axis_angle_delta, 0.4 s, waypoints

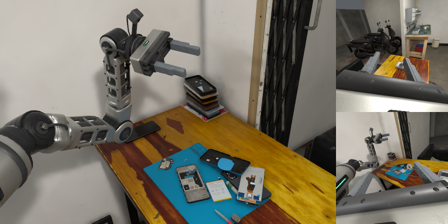R 401 -118 397, 2 100 -7, 100 -3 -6, 110. L 394 385 452, 95 -29 -10, -31 -88 -35, 62. Camera 513 -225 699, -24 82 -52, 97 23 -8

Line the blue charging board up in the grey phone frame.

right position: 0.0 0.0 0.0
left position: -2.2 4.1 -15.7; rotation: -0.38 0.43 0.82 26.3; gripper: 1.8
